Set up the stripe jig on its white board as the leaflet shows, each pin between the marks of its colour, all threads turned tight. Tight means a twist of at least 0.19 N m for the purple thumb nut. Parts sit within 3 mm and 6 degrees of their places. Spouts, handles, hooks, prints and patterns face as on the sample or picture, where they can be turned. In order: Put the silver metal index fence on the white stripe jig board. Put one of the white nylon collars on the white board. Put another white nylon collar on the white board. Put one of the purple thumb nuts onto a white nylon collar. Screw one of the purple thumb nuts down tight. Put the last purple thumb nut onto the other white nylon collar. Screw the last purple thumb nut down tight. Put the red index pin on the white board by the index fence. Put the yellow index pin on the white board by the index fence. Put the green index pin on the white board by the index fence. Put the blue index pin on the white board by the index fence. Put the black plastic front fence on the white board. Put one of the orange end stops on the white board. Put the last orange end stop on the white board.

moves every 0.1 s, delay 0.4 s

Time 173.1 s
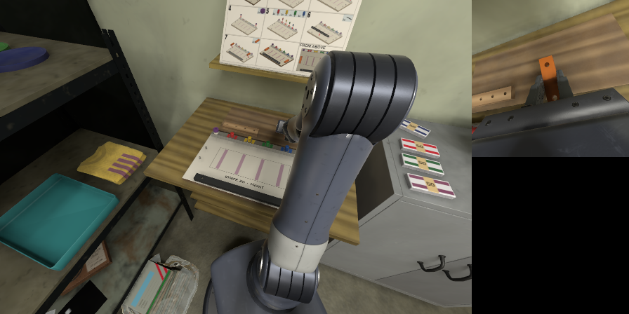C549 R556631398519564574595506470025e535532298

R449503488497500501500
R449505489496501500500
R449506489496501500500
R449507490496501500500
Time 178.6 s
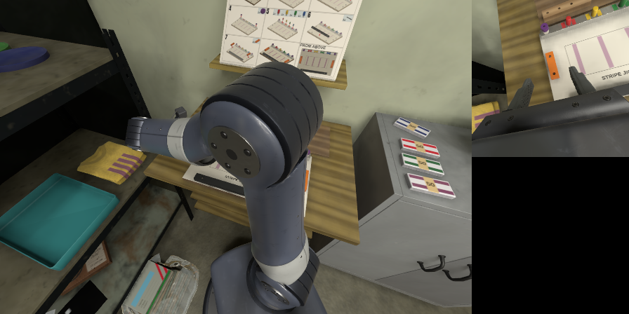C549 R461618364524575561594499465070e507531285

hold
hold
hold
hold
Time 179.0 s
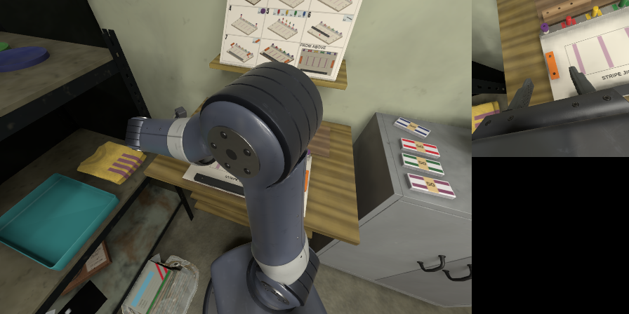C549 R461618364524575561594499465070e507531285

hold
hold
hold
hold
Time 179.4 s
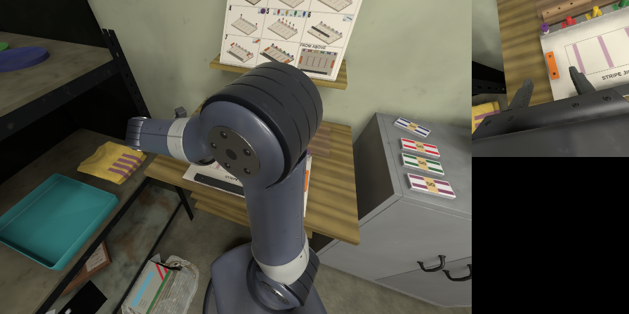C549 R461618364524575561594499465070e507531285

done
